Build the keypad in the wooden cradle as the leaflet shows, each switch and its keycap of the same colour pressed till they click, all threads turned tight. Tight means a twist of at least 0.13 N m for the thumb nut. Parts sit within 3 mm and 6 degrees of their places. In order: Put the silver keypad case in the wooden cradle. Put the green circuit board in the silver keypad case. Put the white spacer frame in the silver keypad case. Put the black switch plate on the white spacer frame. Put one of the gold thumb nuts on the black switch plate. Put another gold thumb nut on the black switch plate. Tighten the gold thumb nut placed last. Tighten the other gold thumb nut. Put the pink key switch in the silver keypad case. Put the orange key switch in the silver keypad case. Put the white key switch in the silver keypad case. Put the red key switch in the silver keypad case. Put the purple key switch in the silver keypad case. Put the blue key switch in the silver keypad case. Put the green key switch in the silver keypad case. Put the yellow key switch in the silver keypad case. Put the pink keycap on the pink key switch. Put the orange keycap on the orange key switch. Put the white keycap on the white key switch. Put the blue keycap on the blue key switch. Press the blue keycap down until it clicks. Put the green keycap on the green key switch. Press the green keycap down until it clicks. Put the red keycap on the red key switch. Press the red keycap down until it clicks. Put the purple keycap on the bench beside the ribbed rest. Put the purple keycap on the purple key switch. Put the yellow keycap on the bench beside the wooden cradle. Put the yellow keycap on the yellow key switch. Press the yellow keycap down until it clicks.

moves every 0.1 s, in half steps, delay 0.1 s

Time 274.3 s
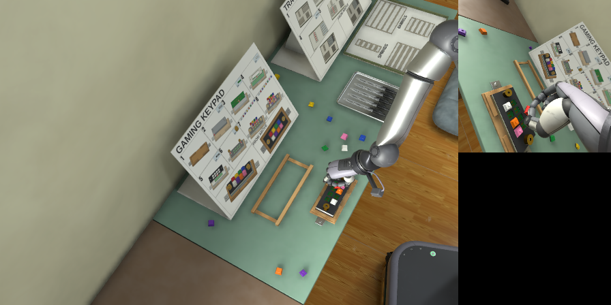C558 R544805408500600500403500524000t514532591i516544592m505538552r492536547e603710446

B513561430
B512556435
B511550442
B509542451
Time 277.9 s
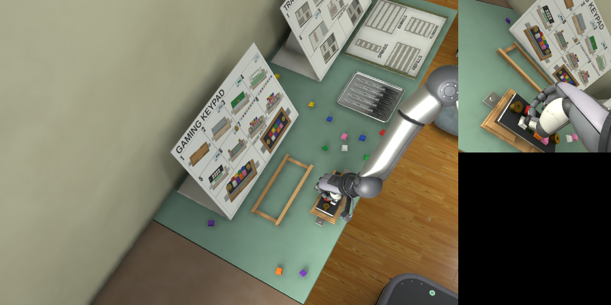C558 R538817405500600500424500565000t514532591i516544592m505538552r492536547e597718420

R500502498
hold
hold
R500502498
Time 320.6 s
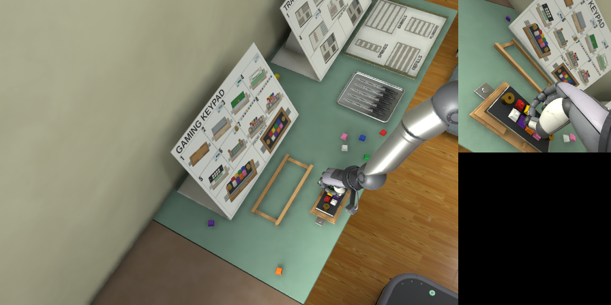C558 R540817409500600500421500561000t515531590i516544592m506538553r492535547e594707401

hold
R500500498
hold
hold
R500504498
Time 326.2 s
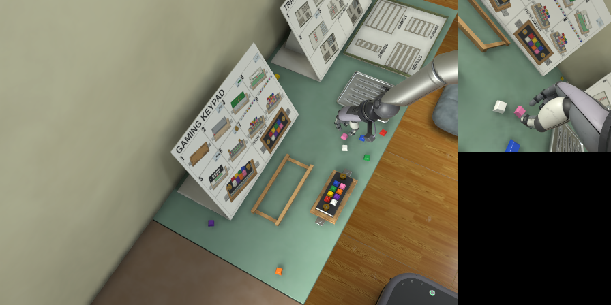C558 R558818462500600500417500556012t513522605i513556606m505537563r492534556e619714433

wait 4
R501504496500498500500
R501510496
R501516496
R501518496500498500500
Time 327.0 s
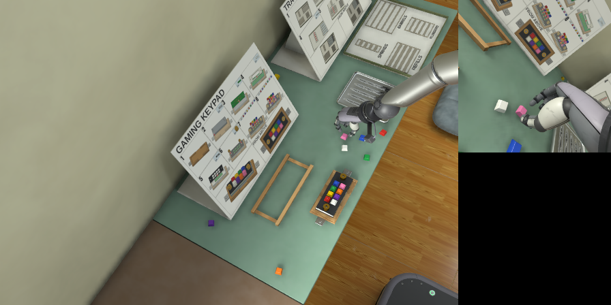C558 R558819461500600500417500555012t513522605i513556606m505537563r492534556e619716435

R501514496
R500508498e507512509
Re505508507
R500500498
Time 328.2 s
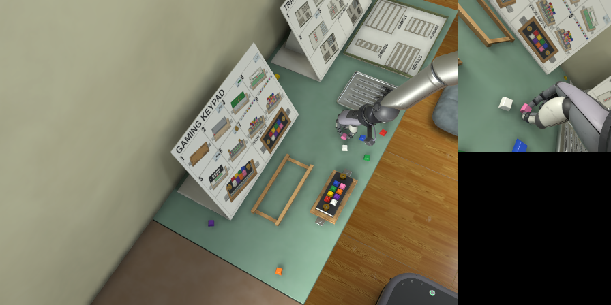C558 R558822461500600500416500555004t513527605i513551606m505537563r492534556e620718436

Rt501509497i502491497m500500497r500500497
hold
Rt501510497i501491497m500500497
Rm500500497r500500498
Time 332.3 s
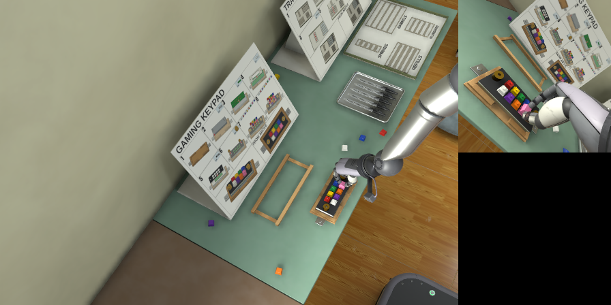C558 R550813415500600500416500554003t513528604i513550606m506538553r492536547e605704413

R500506498
R500510498
R500510498
R500512498
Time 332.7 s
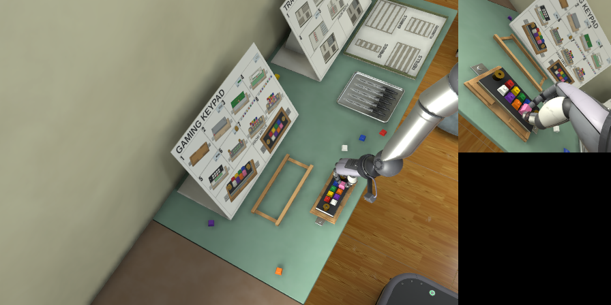C558 R550814415500600500416500555003t513528604i513550606m506538553r492536547e604705414

R500512498
Rt502508498r499501500
R500510498
hold
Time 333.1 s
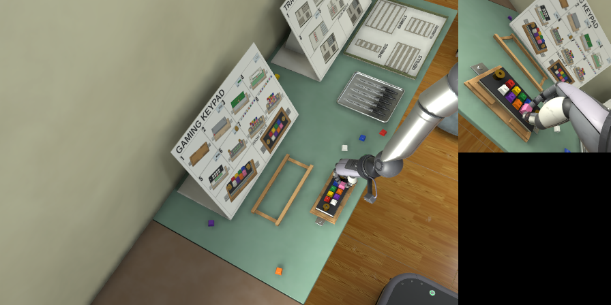C558 R550814415499600500416499555004t512528604i513550606m506538553r492536547e604706414

hold
R500504498t501504499i501495499
R500498498t500501500i500500501
R500488498t500498500i500502500
R498480498t500497500i500502499
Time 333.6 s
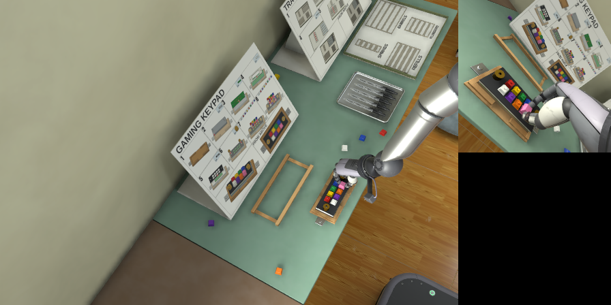C558 R550814415500600500416500554005t513527604i513552606m506538553r491536547e605705414

R492470488t500496500i499503499
R482468477i499505500m500500502r500499502
R460472450500496500500m500497504r500499504
R438482426500492500500t500499500i500502500m500500504r501499504
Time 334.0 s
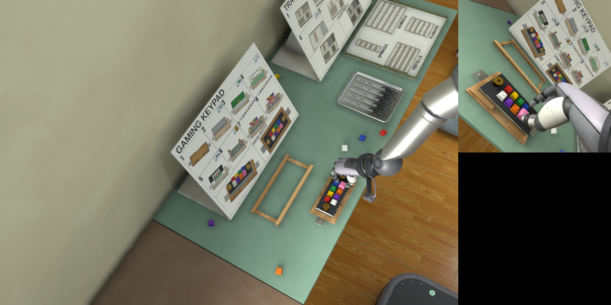C558 R547809412500600500416500554011t512523604i512556606m506537555r491536549e604701407

R423492406500488500500t500499500m500498504r501499505e450504412
R414496396500486500500m500500506e448514412
R413500392500484500500r500499504e452524435
R413500392500484500500e454536470
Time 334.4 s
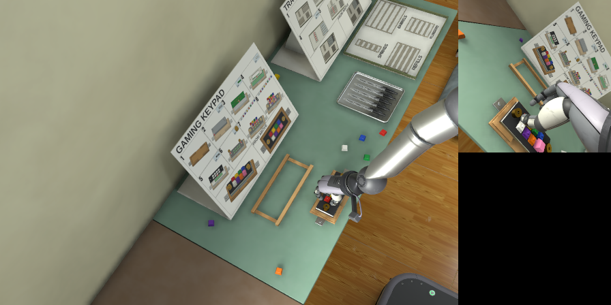C558 R532808395500600500412500547011t512522604i513557605m506536561r492534554e595703391

R413500392500484500500e455548504
R413498394500486500500e453560524
R414498396498486502500e449572526
R414500398498486502500e447580513
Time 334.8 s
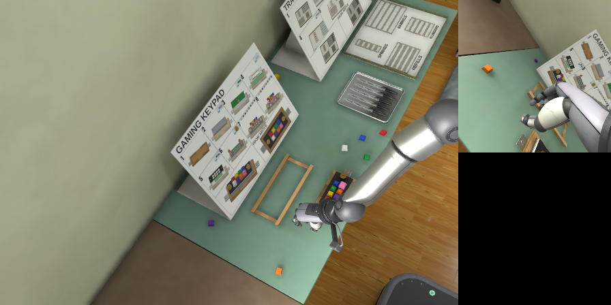C558 R517808376501600500408500539011t512522604i513557605m506536562r492534555e587713393

R418506401500486502500e447590503
R424514408500486502500e448600497
R443532429e456600497
R463546455e467592501
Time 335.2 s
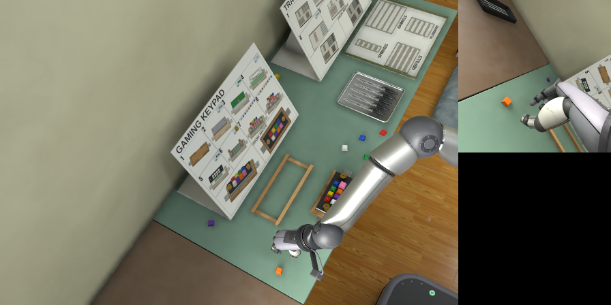C558 R504810361501600500405501532011t512522604i513557605m506536562r492534555e580725393

R483546479500498502500e479568503
R493536493e489546506
R498520498e495522503
Re496514501
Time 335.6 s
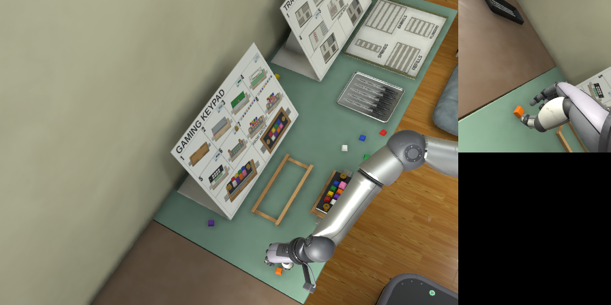C558 R501818357500600500405500531011t512522604i513557605m506536562r492534555e575739394

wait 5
R502500500
hold
hold
R502498500
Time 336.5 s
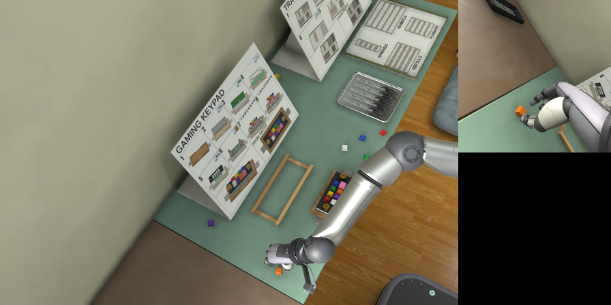C558 R501818357500600500405500531011t512522604i513557605m506536562r492534555e575740394

hold
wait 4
R502506498
R503512496500498500500
R503518496
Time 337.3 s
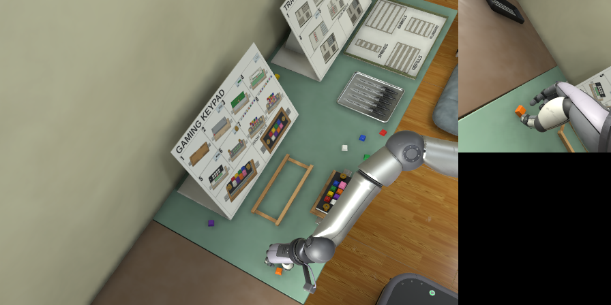C558 R501818357500600500405500531011t512522604i513557605m506536562r492534555e575740394

R500518498e496520501
R500514498e497522506
R502510500e498520510
Re499510506
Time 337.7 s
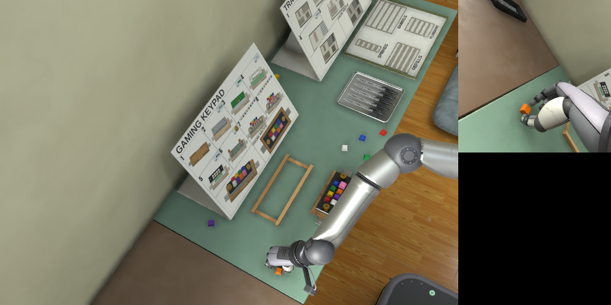C558 R501822357500600500405500530011t512522604i513557605m506536562r492534555e574743395

hold
hold
R500498498t500504500i500495500
Rt500505500
Rt500505500i500494500
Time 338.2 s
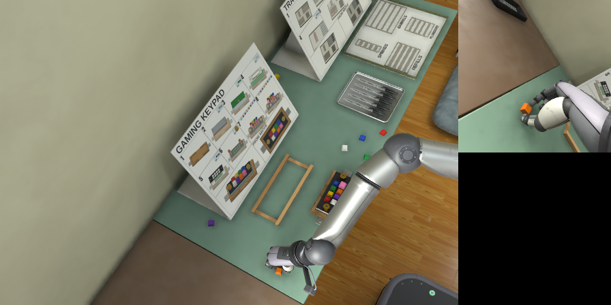C558 R501822357500600500405500530007t512525604i513553606m506536562r492534555e574744395

Rt500504500i501494500
Rt500504500i501494500
Rt501503499i501496499
Rt501508497i501492496m500500498r500500498
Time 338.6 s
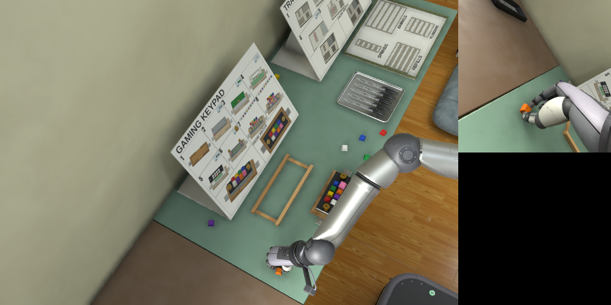C558 R501822357500600500405500530004t512527605i513550606m506536562r492534555e574744395

Rt501509497i501492496m500500497
Rt501511497i501491497r500500497
Rm500500497
Rm500500497r500500498
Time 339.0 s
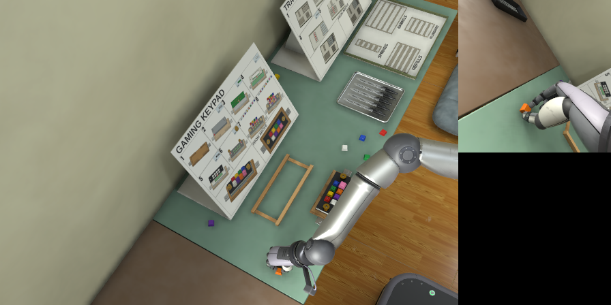C558 R501822357500600500405500530002t513528604i513550605m506536559r492534552e574744395

Rt501509497r500500498
Ri502490497m500500497r500500498
hold
R500496500m500500497r500500498
R502480500
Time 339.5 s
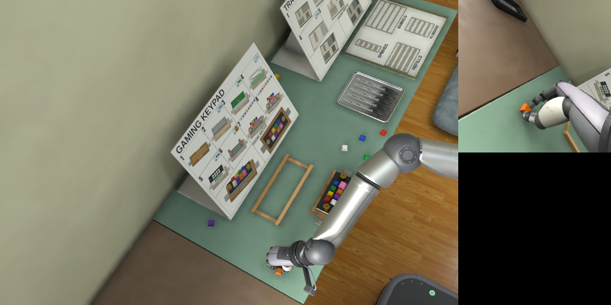C558 R501822357500600500405500530002t513528604i514550606m506536555r492534550e574744395

R504460503
R516434515500504500500m500501499r500501498
R533420534500510500500
R554434562500514500500
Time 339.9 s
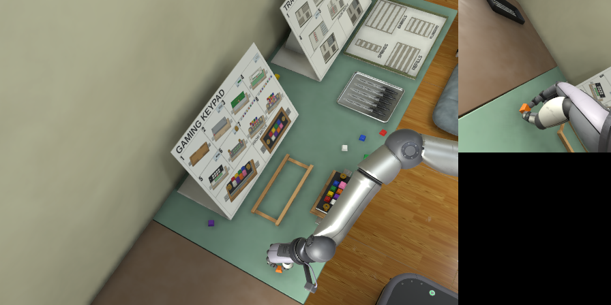C558 R502814358500600500405500531003t513528604i514550606m506537553r492535548e577737399

R573460586500514498500
R585484598500514498500r500501499e556458589
R588496602500514498500e563468592
R590500605500514498500
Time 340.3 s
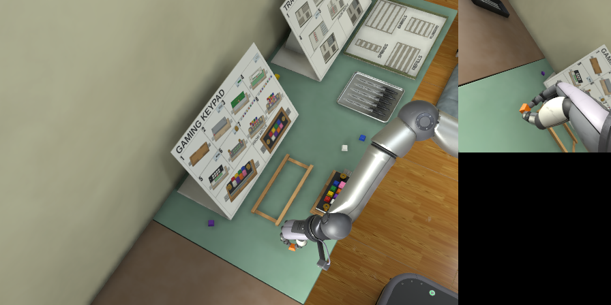C558 R515807373500600500408500539003t513528604i514550606m506537553r492536547e586728414

R590500605500514500500
R590500603500514500500
R588500602500514498500
R585500598500514498500
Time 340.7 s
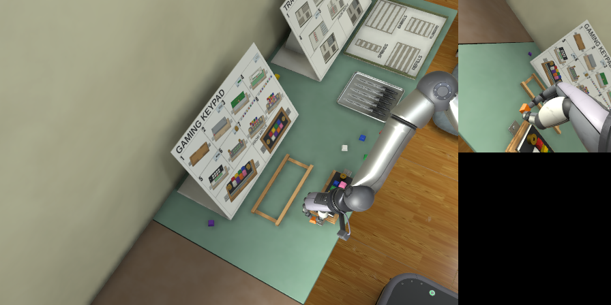C558 R529807389499600500411500546003t513528604i514550606m506537553r492536546e596724424

R580502591500512498500e587498562
R568508577e578506552
R555512560e564512541
R534518538502502498500
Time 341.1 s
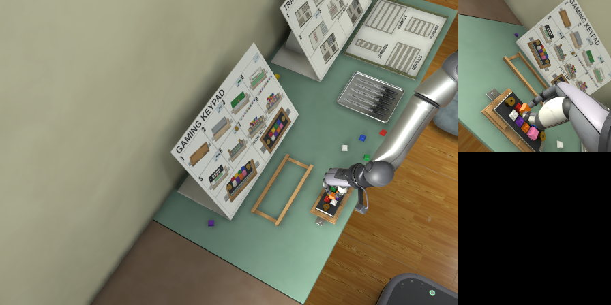C558 R544808407500600499415500552003t513528604i514550606m506537553r492536546e615724437

R519520519
R507516507
hold
hold
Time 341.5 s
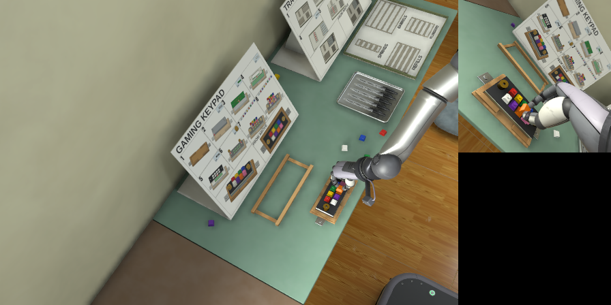C558 R548811411500600500415500553003t513528604i514550606m506537553r492536546e616725439

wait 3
R499500496
hold
Rt502509498
R499498496
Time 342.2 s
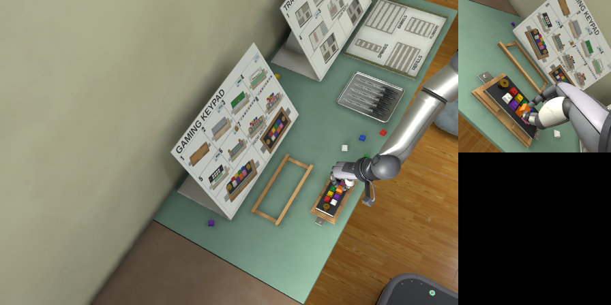C558 R547812411500600500415500553003t513528604i514550606m506537553r492536546e616725439

hold
hold
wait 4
R500502500500502500500
R502504500500504500500
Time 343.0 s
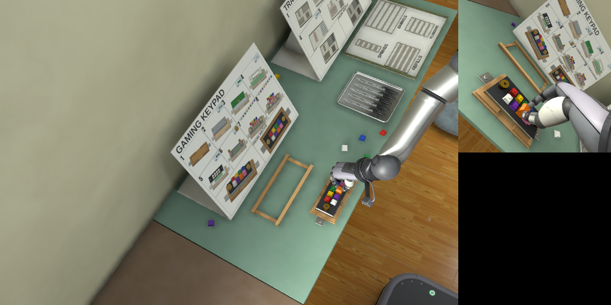C558 R547811411500600500415500553003t513528605i514549606m506537553r492536546e616725439

R502506500
R502506500
R500506498
R500506498
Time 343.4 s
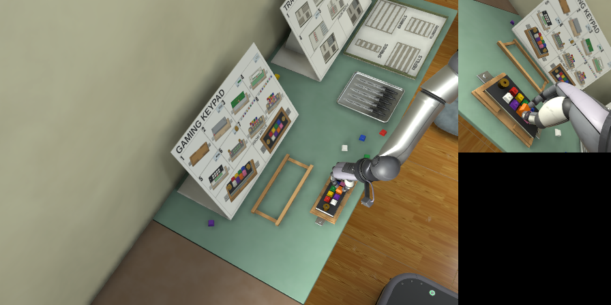C558 R548813411500600500416500554003t513528605i514549606m506537553r492536546e615726439

hold
hold
hold
R498504498
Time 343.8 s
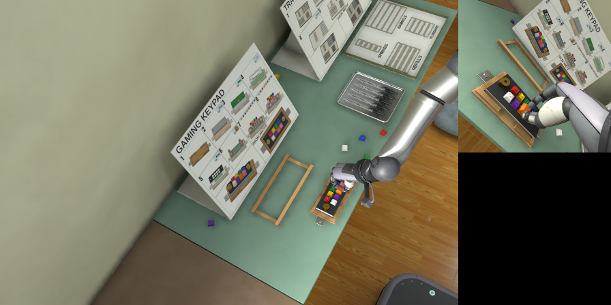C558 R548813411500600500416500554003t513528605i514549606m506537553r492536546e615726439

R498508498
R500510498
R500512498
R500514498
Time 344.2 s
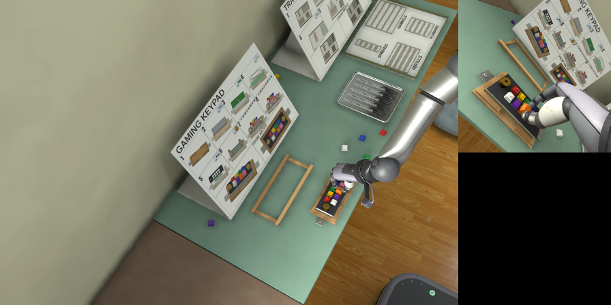C558 R547814411500600500416500554003t513528605i514550606m506537553r492536546e615727439

R500514498
hold
hold
R500506498t502507498i501493498
R500500498t500503499i500498499
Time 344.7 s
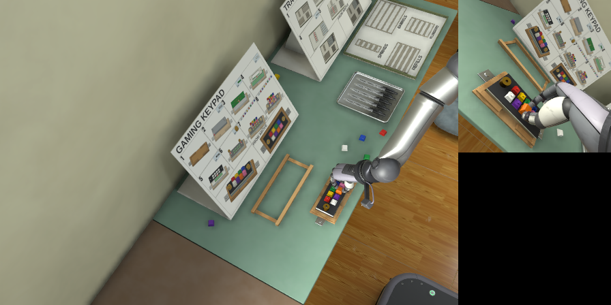C558 R547814411500600500416500554003t513527605i514550606m506537553r492536546e614727439

R500490498t500499500i500501500
R500482500t500498500i500502500
R501472506t500496500i500503500
R505468517500496500500t500495500i500504500
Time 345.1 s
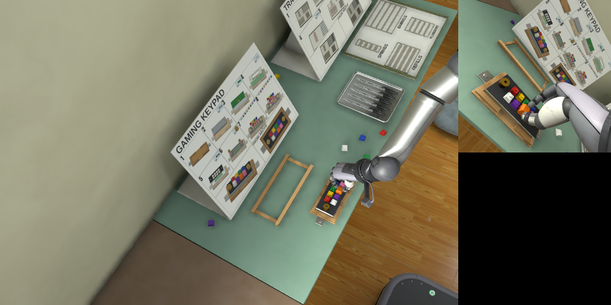C558 R547813412500600500416500554006t513526605i514551606m506537553r492536546e615726439

R511474544500488500500i499505500m500499504r500499504
R516482572500478500500t500498500m500500505r500499505
R520490597500472500500m499500506r500500505e596512531
R524494608500468500500m500500502r500499505e597516527
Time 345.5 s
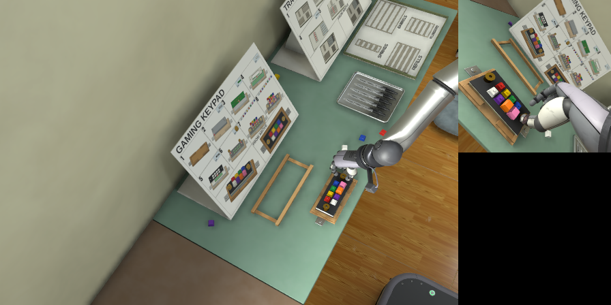C558 R550808423501600500411501545012t513522605i513557606m506537558r492535551e628724442

R525498614500466500500m500500502r500499504e586514519
R526502610500464500500m500500502e564500507
R522512599500466500500e538498502
R518524586502472502500m500500502e516502501
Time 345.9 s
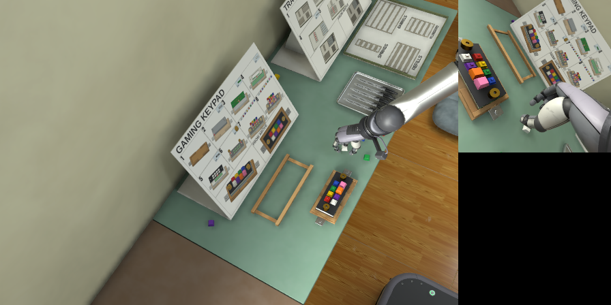C558 R555809442501600499403501525013t513521605i513557606m505537560r492534555e640726444

R512536561502480502500m500500502r500500501e499512504
R506542536502488500500e491518507
R504538515
R501530504
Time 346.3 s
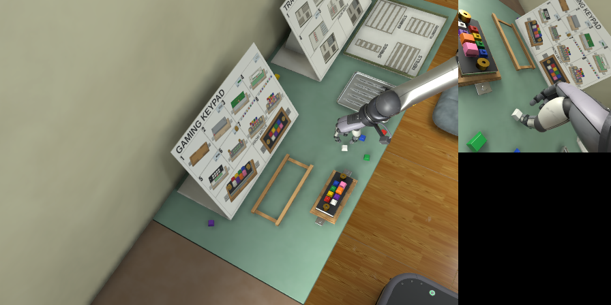C558 R556816451500600500401500516013t513521605i513557606m506537562r492534556e639728445

R500516500502498500500
hold
hold
hold
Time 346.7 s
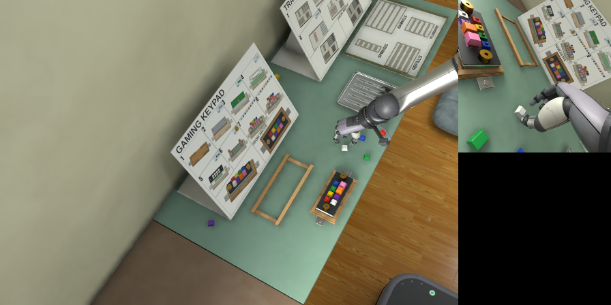C558 R556818451500600500401500515013t513521605i513557606m506537562r492534556e639729446

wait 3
R503506496
R503512496
R503518496
R501516496
